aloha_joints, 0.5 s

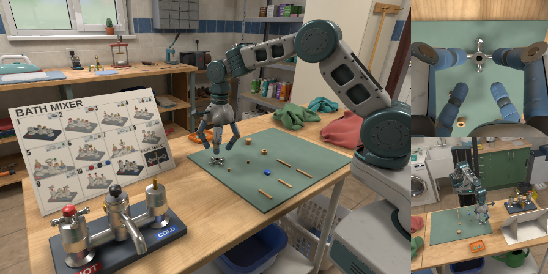R joints 8 -41 39 78 0 63 65, 613 232 85, 0 0 -100, 85 -53 0, 53, tips 0 -36 158, 36 0 157, 0 36 157, -37 0 157. Torso joints 572. Base. Camera -105 592 478, 84 -36 -41, -39 -92 2
[0.134, -0.715, 0.677, 1.370, 0.001, 1.092, 1.135, 0.33, 0.000, -0.036, 0.158, 0.036, 0.000, 0.157, 0.000, 0.036, 0.157, -0.037, 0.000, 0.157, 0.572, 0.000, 0.000, 0.000]

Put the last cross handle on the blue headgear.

[0.142, -0.722, 0.770, 1.408, 0.000, 0.958, 1.137, 0.24, 0.000, -0.030, 0.157, 0.029, 0.000, 0.157, 0.000, 0.029, 0.157, -0.030, 0.000, 0.157, 0.572, 0.000, 0.000, 0.000]
